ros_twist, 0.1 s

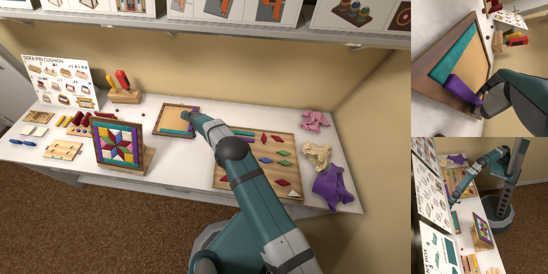R 364 734 36, 57 18 -80, -29 96 0, 12, tips 15 27 125, 15 65 126, 7 44 65. Base. Head 46 58. Camera -12 223 821, 37 38 -85, 72 -69 0

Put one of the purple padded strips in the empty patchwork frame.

twist: {linear: {x: 0.002, y: -0.005, z: -0.007}, angular: {x: 0.00, y: 0.00, z: 0.00}}
gripper: {position: 0.000}
thumb: {thumb_x: 0.000, thumb_y: 0.000, thumb_z: 0.000}
index: {index_x: 0.000, index_y: 0.000, index_z: 0.000}
middle: {middle_x: 0.000, middle_y: 0.000, middle_z: 0.000}
cmd_vel: {linear: {x: 0.000, y: 0.000}, angular: {z: 0.00}}
head: {pan: 0.00, tilt: 0.00}
